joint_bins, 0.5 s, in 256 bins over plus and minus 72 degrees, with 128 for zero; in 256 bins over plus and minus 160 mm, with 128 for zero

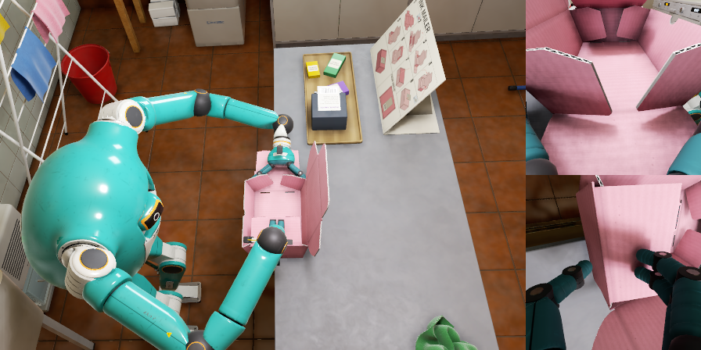R joints 84 55 -49 101 93 -80 -26, 508 -70 98, 1 42 -91, 4 91 42, 50, tips 0 -34 146, 12 34 147, -12 33 146. L joints 50 51 -29 75 133 -74 -4, 510 147 21, -7 -97 -25, -99 8 -6, 126, tips 0 102 126, 12 -102 129, -12 -103 129. Torso joints 424. Base. Camera 570 -673 1386, -7 54 -84, 100 2 -7

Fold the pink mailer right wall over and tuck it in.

128 128 128 128 128 128 128 100 128 128 128 128 127 128 128 128 128 123 130 129 138 126 138 132 255 128 128 128 128 128 128 128 128 128 128 128 128 128
